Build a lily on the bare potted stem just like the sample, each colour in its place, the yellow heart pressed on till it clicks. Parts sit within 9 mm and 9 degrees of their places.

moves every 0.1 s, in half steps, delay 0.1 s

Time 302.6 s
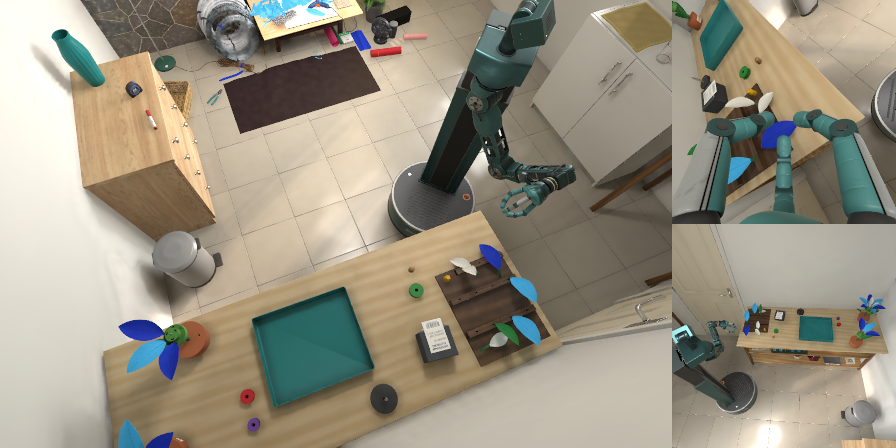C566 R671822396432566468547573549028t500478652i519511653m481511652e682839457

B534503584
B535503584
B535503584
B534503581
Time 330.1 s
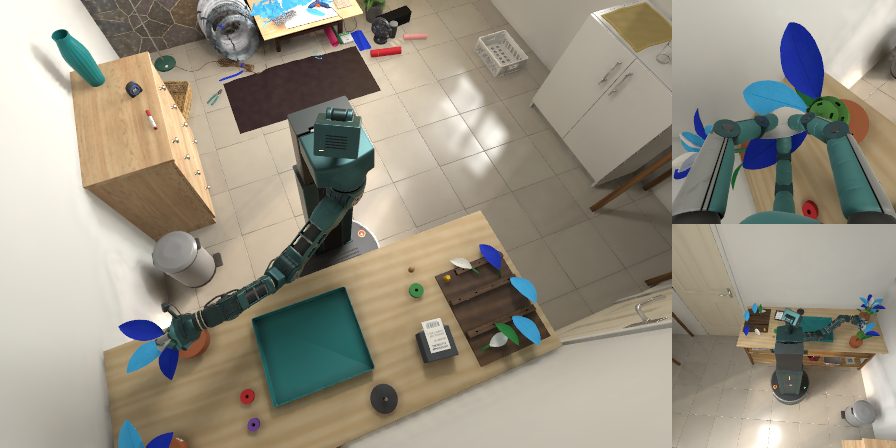C566 R365796274425561475551577538024t500479653i517510652m483510652e454809337

Rt500499500i503502500m498501500
hold
R513490504
R536472512
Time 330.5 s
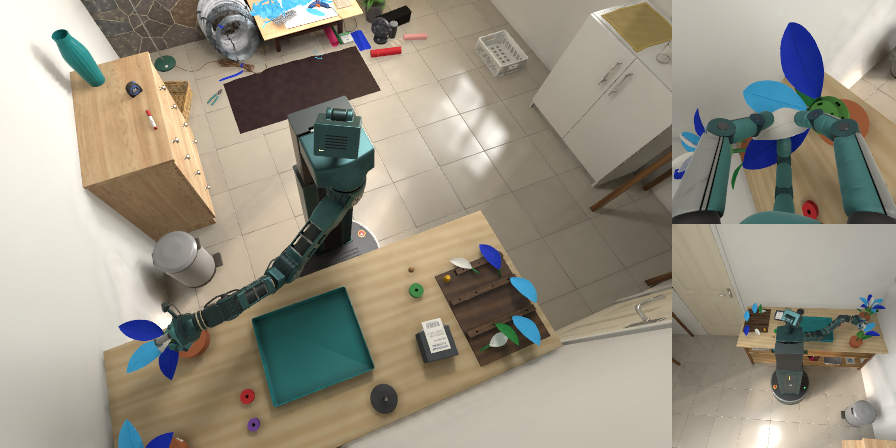C566 R365795275425561475551577538029t500478653i520511652m481511652e455809337

R557474505497502494500
R573500489490504481500
R583530469484510470500
R589550456479516462500
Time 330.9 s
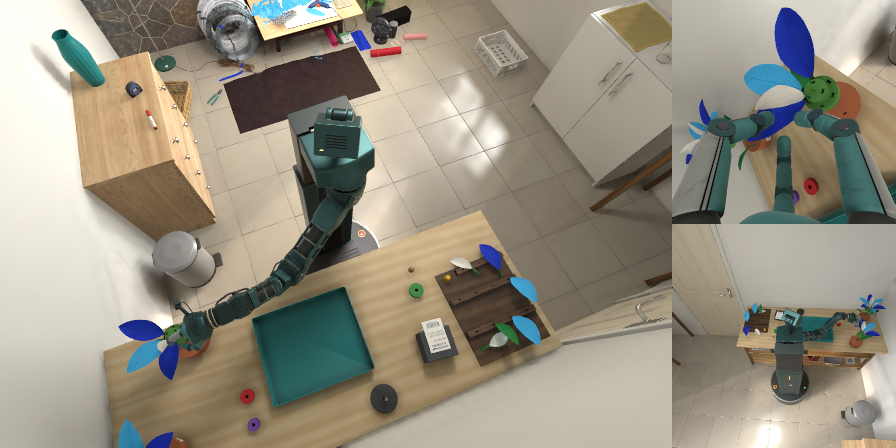C566 R380795273432568473561573531029t500478653i520511652m481511652e460811334

R596558450475520461500
R603556453471526461500
R607550454469530462500
R611544454465532464500
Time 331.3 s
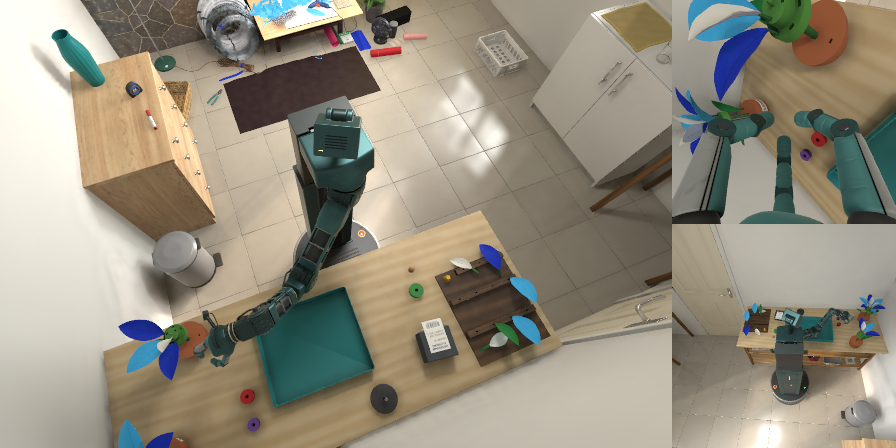C566 R402807262448579467583556504029t500478653i520511652m481511652e471812328

R613538453466532468500
R615534451464528472500
R615528449465524476500
R615524451465522478500
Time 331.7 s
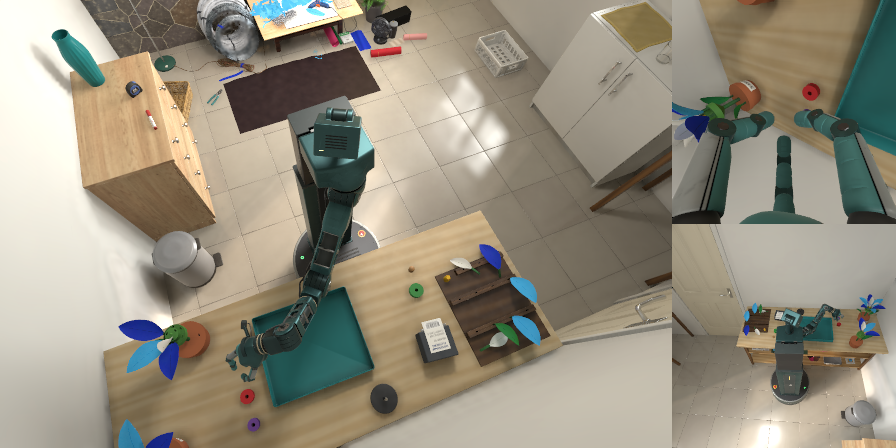C566 R427815252457579456590534473029t500478653i520511652m481511652e484814323

R617520453465520480500
R619520455465516480500
R620518459467512480500
R620516463467510480500
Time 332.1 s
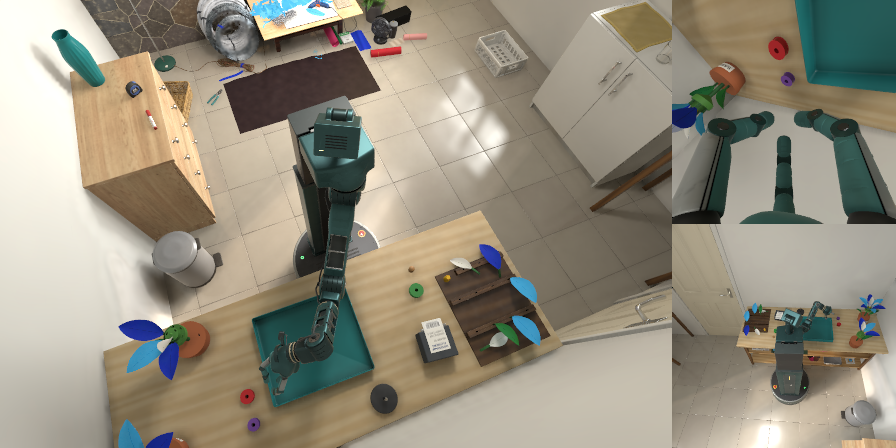C566 R453819242462572442589512456029t500478653i520511652m481511652e497817322

R623514468469510480500
R626516474469508480500
R626514478471506481500
R623514482473504481500
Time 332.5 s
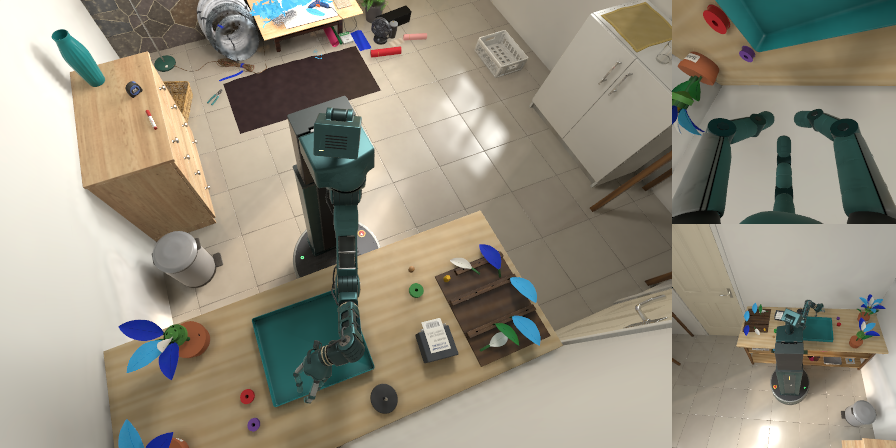C566 R480822235467562429586489450029t500478653i520511652m481511652e511819323

R624514488475504479500
R624512494475504477500
R627510500475502477500
R628510504475502477500
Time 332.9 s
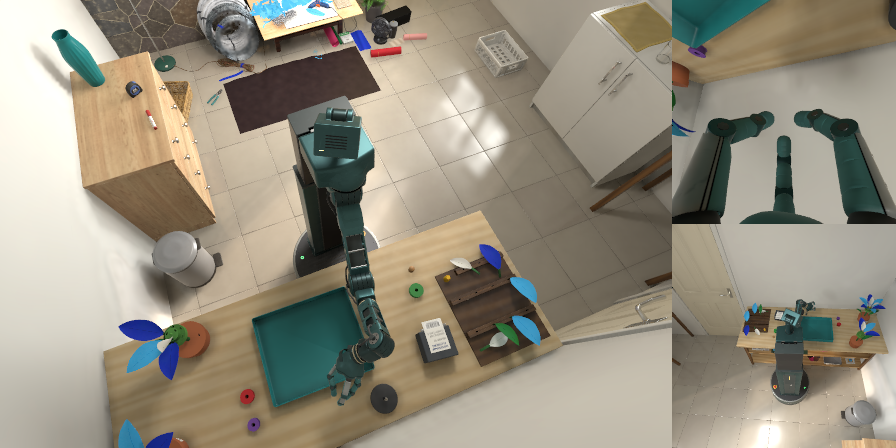C566 R507824234474552419581466452029t500478653i520511652m481511652e523822327

R628508508475504477500
R627506514477504477500
R626506522479504474500
R625506529480504472500
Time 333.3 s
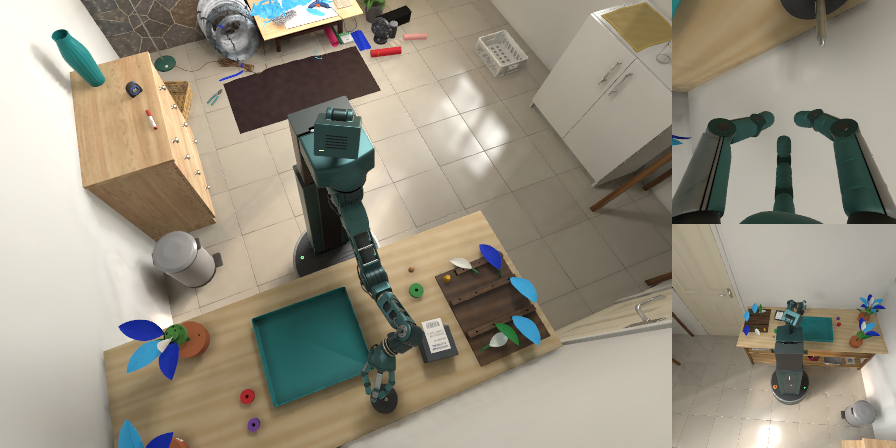C566 R535826237479541411572445457029t500478653i520511652m481511652e535824333

R623506533480504472500
R622506539482504472500
R621506547484504472500
R618506554484506472500
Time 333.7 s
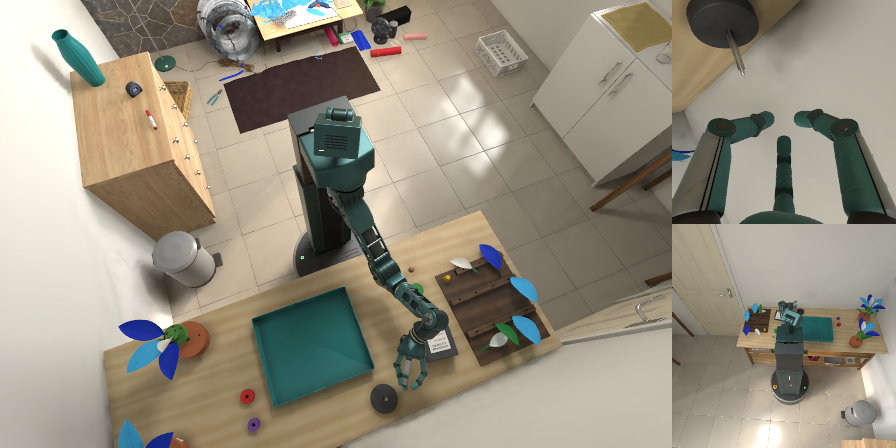C566 R562827245484533407557426464029t500478653i520511652m481511652e546824340

R614506558486506471500
R611508565488506471500
R606508571490508471500
R602510576492508469500
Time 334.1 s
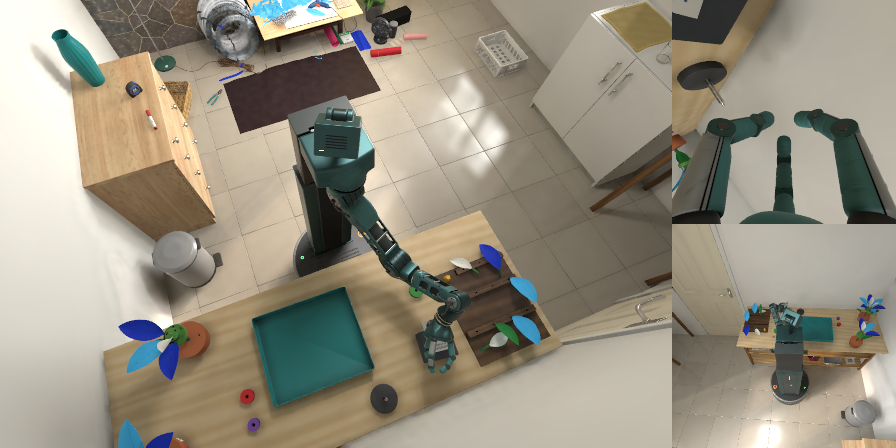C566 R586828259485527405538413469029t500478653i520511652m481511652e557824349

R597512582494508470500
R594512587494508470500
R588514592496508470500
R583514596498508470500
